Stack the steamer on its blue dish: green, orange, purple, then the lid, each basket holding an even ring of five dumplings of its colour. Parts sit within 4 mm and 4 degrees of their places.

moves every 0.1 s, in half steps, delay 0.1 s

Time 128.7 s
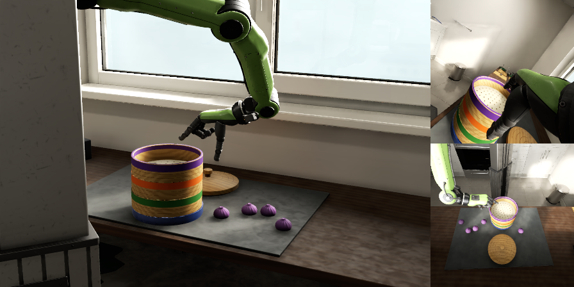C516 R489616640458591507415458533069t515488623i515602625m506543574r490540566e508527596

R492488516499502506500t500503501i500499500
R483478536499504511500t500516501i500491500
R469470563499508515500t500517501i500490500
R454468580498512517500t500514500i500492499
R438482585495520513500t500513500i500491499
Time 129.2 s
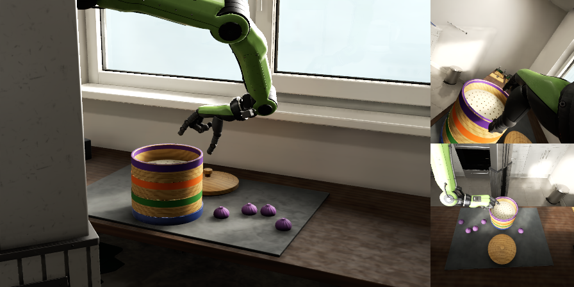C516 R485611649451587509420452536049t516503624i515591626m506543574r490540566e507529599

R426502581494524503500t499508500i499489500
R417522572495528493500t500505500i500498500
R417532563495530484500t500508500i500495500m500500499r500500499
R422536550497532476500t500500501i500498500m500501500r500501500
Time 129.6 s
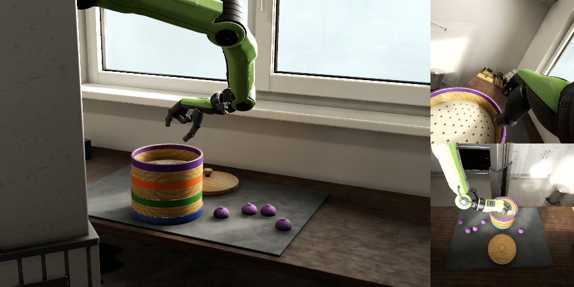C516 R469612665453587513428453551036t515513624i515583625m506543574r490540566e506531600

R430532535497530471500t500504500i500492500m500500499r500500499
R439526522499526468500t500498500i500498500m500500501r500500501
R448516513501526469500
R455508508503526468500i500502500
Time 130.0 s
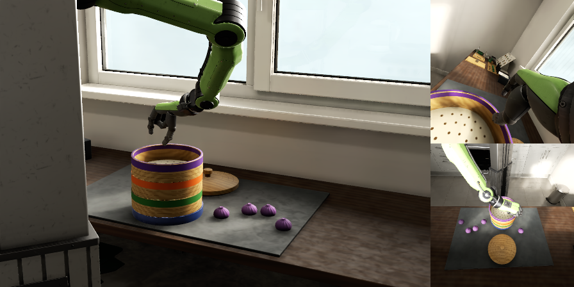C516 R456618672475595519432469566030t515516624i515578625m506543574r490540566e506530601

R464500504505526469500
R471490503506528471500
R477482506507530474500r500500499
R482476513508532480500
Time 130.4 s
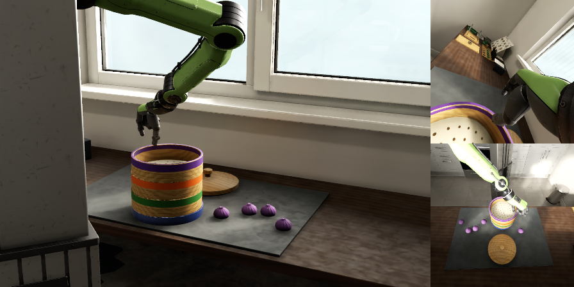C516 R451618673496597524439479577033t515514624i515579625m506543575r490540567e506532599

R483474523511534483500
R486478536512538490500
R488488545511540497500
R489512555505540503500
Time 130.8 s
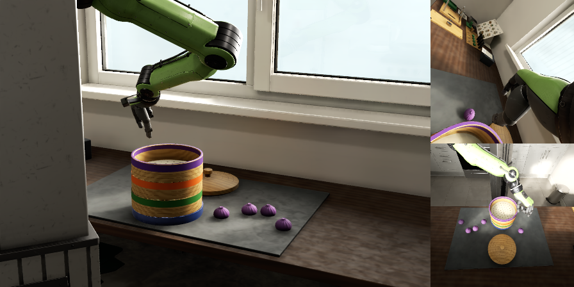C516 R448613679515594530460478589033t515514624i515579625m506543575r490540566e498551592

R491538561498538504500
R494568558491534504500
R498592546483530502500
R501606528477524501500
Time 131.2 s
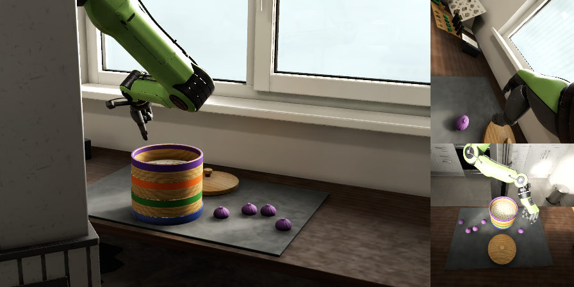C516 R446623690519596522485481597033t515514624i515579625m506543575r490540566e477574593

R502608513475520500500
R502600501478514500500
R501586494478510500500
R500566491483506498500
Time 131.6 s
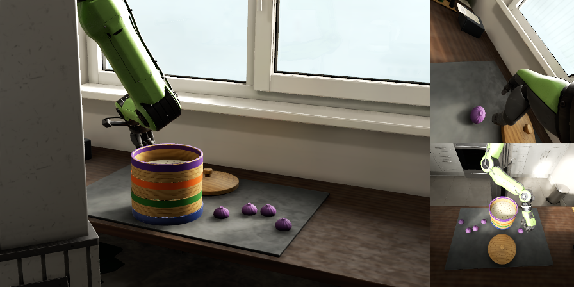C516 R446645691521598503498498600033t515514624i515579625m506543575r490540566e461582599

R499546493486504497500
R498526495492502498500
R499512497496502500500
R500504500
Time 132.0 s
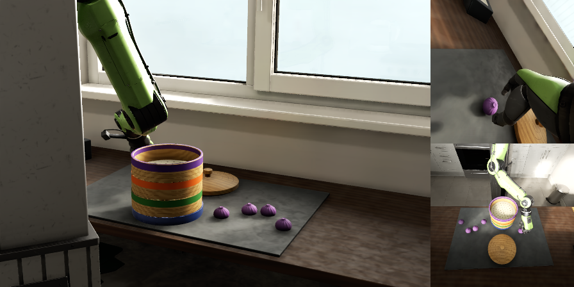C516 R446653690522597493501507600033t515514624i515579625m506543575r490540566e457583601

hold
hold
hold
R501508498498500499500
R501518498
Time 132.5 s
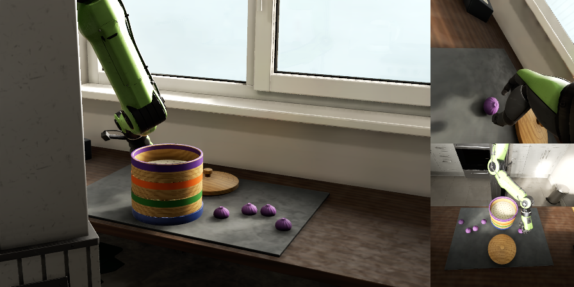C516 R446654690522597492501508600033t515514624i515579625m506543575r490540566e457583602

R500528500499500502500
R499530502499500502500
R499526502
R500518500500498500500t500504500i500496500
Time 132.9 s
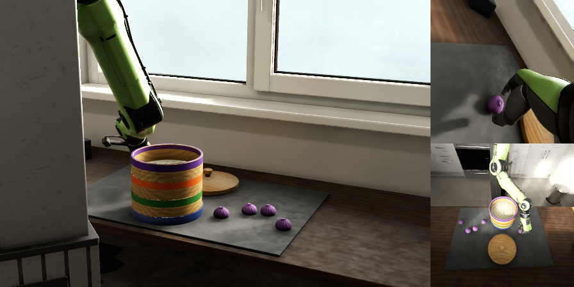C516 R446660690521597491501509600033t515514624i515579625m506543575r490540566e454583603

R501512498t500512500i500488500
R500506500500500500500t500504500i500496500m500500499
Rt500501500i500498500
Rt500502499i500497499
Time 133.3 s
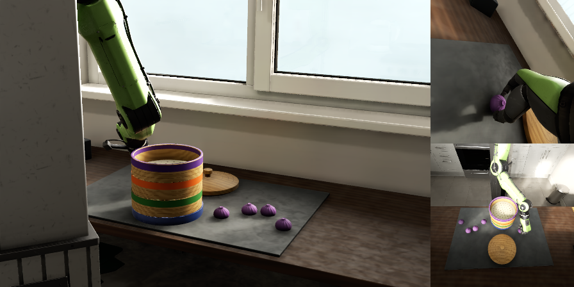C516 R446662690521597491500509600024t515519624i515573626m506543574r490540566e453583604

Rt501506499i501492499m500500498r500500498
Rm500500497r500500497
R500496500t500505499m500500497r500500497
R500480500i500495499m500500497r500500497
R501460498503504499500t500506499m500500497r500500497
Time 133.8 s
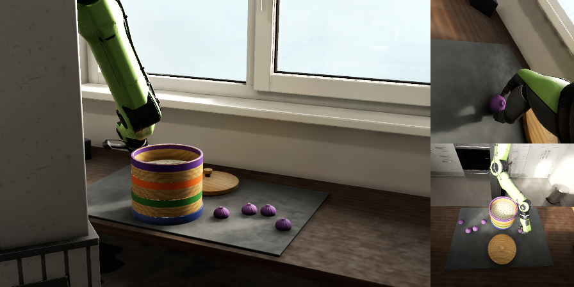C516 R446660690521597491501509600021t515521624i516570625m506544570r490540562e454583603

R503428495503510499500m500500497
R508402489505516498500
R507388481505518498500m500501498r500501499
R509386475505520498500
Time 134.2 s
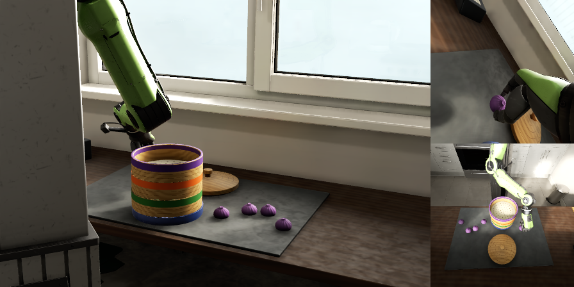C516 R447642688521597493510505599021t515522624i515570625m506544567r490540560e463581599

R508388468507522499500
R511392461508522497500
R517400446508524497500
R523416431506526497500
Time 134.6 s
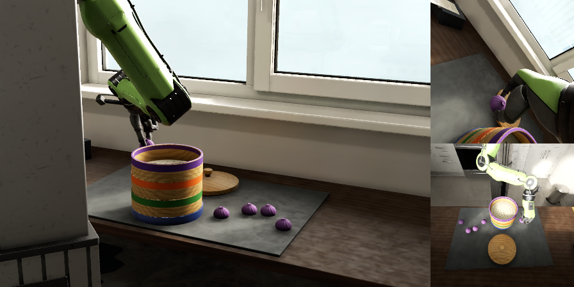C516 R450620679521598495525499597021t515522624i515570625m506545566r490541559e475574596

R530450412502526496500
R533484402495526497500
R520520409493526505500
R502546427494526512500
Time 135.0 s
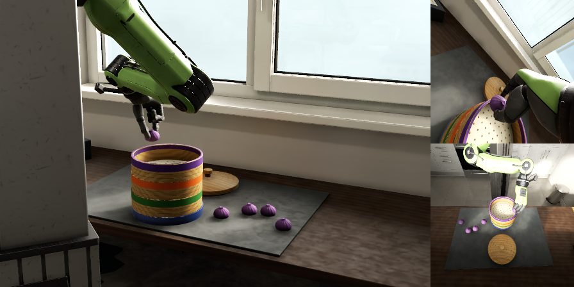C516 R455614663522597492540499591020t515522624i515570625m506545566r490541559e485568591

R492560455493518514500
R494560481494510511500
R496552495496504507500
R498538499497502505500
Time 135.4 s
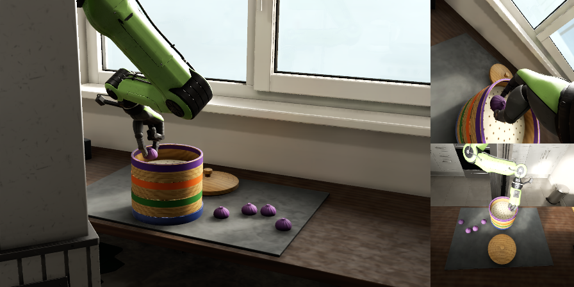C516 R454626655511598486550507586020t515522624i515570625m506545566r490541559e483570582

R500522500i501495499r500501499
R500512500499500502500t500503500i500496500
Rt500501500i500499500r500499500
Rt500499500i500501500r500499501
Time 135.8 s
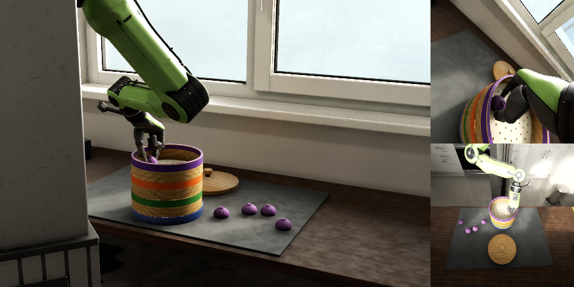C516 R454630655509598485551509586021t515522624i515570625m506545566r490542559e482571581

Rt500498500i500503500
R500500500t500496500i500504500
Rt500496500i500504500
Ri500504500m500499503r500500502
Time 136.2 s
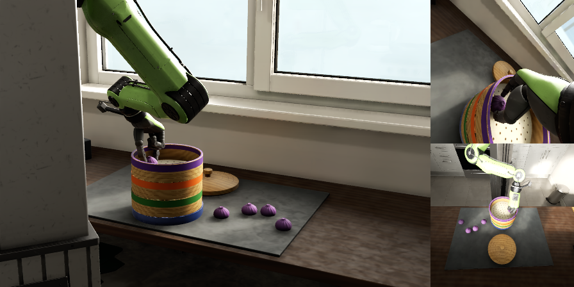C516 R454630655509598485550509586026t515519624i515574625m506545566r490541560e482571581

Ri500503500m500499505r500499504
Rt500499500m500500506r500499505
Rm500500504
Rm500500503r500500502
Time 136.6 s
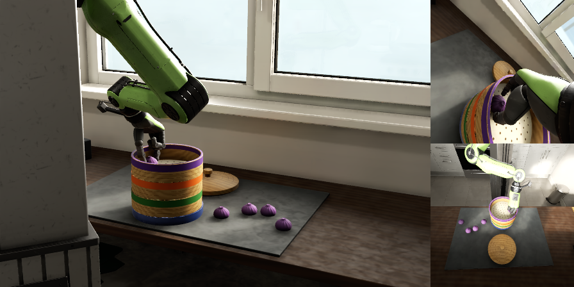C516 R454630655509598485550509586028t515517624i515577625m506544572r490540564e482571581

Rr500500501
Rr500500501
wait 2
R503488499508498502500
R507478499515496506500
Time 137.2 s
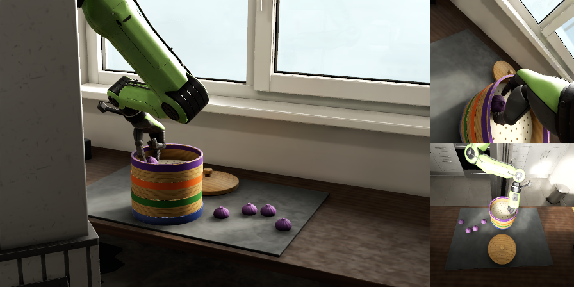C516 R454629655509599486550507586029t515517624i515577625m506544574r490540566e483570581

R514472498522490509500
R520474501526484516500
R521488499520478522500
R516506499513474527500
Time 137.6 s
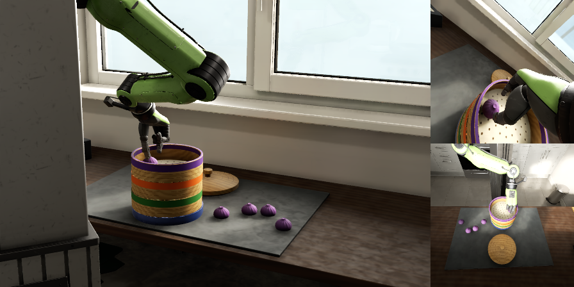C516 R457624655501600501543499590029t515517624i515577625m506544574r490540566e494558581

R511518497505474530500
R505522496498474530500
R501520494495474531500
R500518496496476534500
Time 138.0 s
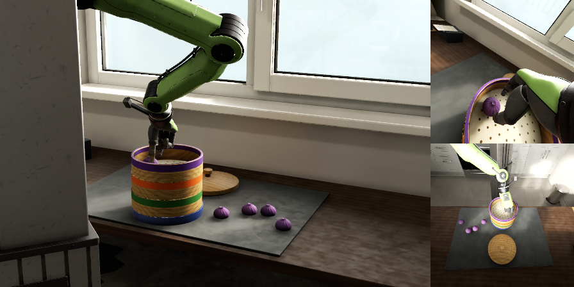C516 R458628655478597500522505597029t515517624i515577625m506544574r490540566e506535590

R499514497495476536500
R501508498497478537500
R504500500499478536500
R509494500502480535500
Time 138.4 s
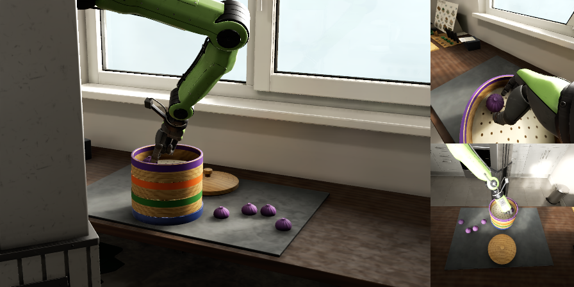C516 R458630654455589493505511599029t515517624i515577625m506544574r490540566e507531593

R516486499502480535500
R524478497504478536500t500497500i500503500
R538470497507478535500
R552462496507478533500i500502500
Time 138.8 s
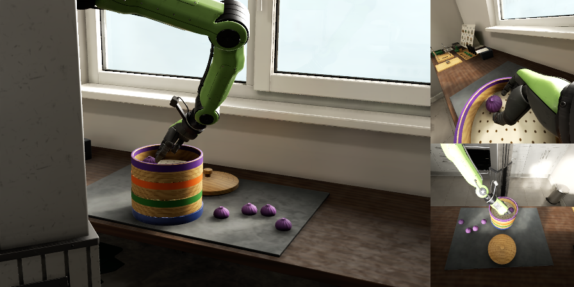C516 R463626653436576487487507599032t515515624i515579625m506544574r490540566e507532593

R575454494509478530500
R592448492510482523500
R607460490510492515500
R610480488510502503500
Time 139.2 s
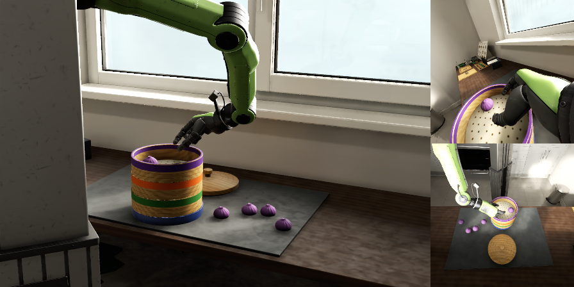C516 R481616652426565483476497597033t515514624i515579625m506544574r490540566e507533594

R606510483510514489500
R597538479509524482500
R577562473507530479500
R560580468503532477500
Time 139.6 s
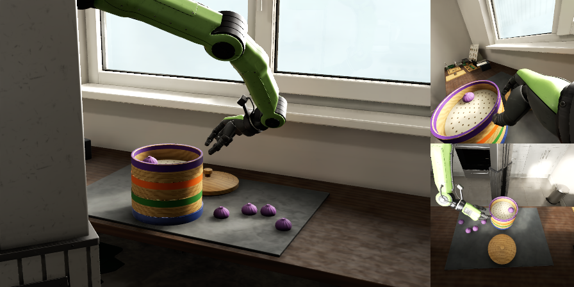C516 R501623649432573498490493599033t515514624i515579625m506544574r490540566e505539589

R538594466500532475500
R521602464497532476500
R504598466494528477500
R495588470493524478500
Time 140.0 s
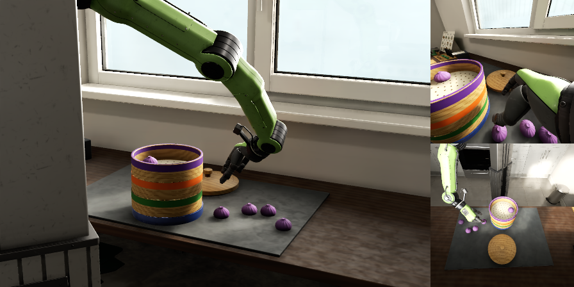C516 R507643642446584511511494599033t515514624i515579625m506544574r490540566e500550581

R491566479494516481500
R491546486494510486500
R496526495496506491500
R499514497497502494500
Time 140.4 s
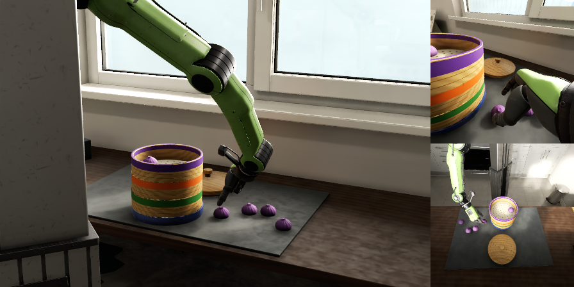C516 R506653638456589512519496598033t515514624i515579625m506544574r490540566e497554577

R500504500
hold
R500498500500500500500
R500500500
hold
R500508500503502499500
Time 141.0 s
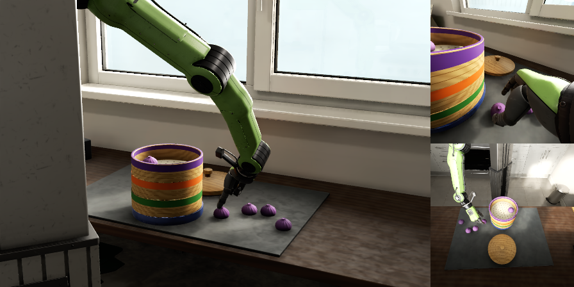C516 R506654638458590511519497598033t515514624i515579625m506544574r490540566e497554577

R500516500504504497500
R498526499505506496500
R496530498505506496500
R498528499505504496500
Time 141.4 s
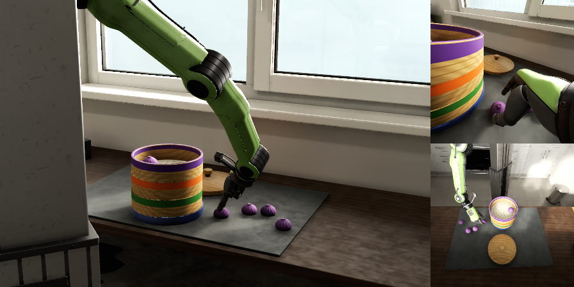C516 R506658638460590515522494597033t515514624i515579625m506544574r490540566e493560577

R498520499502504496500t500505500i500496500
R500512500502502496500t500512500i500488500
R500506500t500505500i500496500
R500502500i500498500
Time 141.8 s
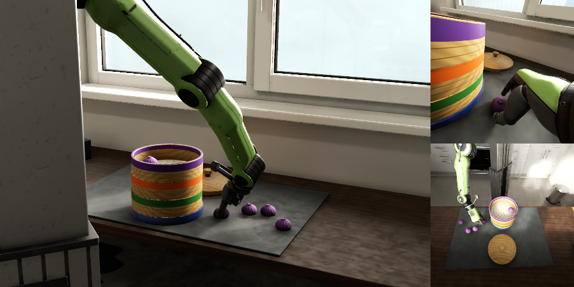C516 R506662638462591517524491597026t515519624i515575625m506544574r490540566e491562577

Rt500501500i500497500
Rt501505499i501492499m500500498r500501498
Rm500500497r500500497
R500498500t500506500m500500497r500500497
R500482500500496504500m500500497r500500497
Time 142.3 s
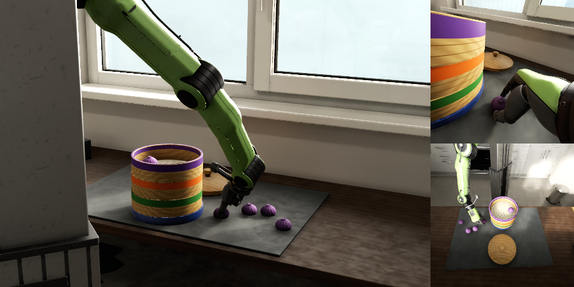C516 R506662639462591518524491597022t515521624i515571625m506544571r490540563e491563577

R502462501500490509500t500506499m500500497r500500497
R506434505502482513500t500507499i500494499m500500497
R505414512502474517500t501506499m500500497r500501498
R503402515504468518500
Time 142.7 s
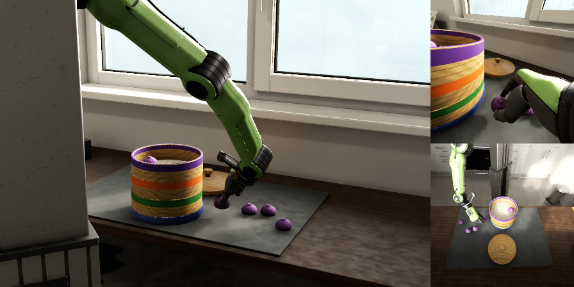C516 R506650640453587514513492599020t515522624i515570625m506544567r490541560e497554578

R499402515504466518500
R494404515502464517500
R492404516502464517500
R483410516502464517500
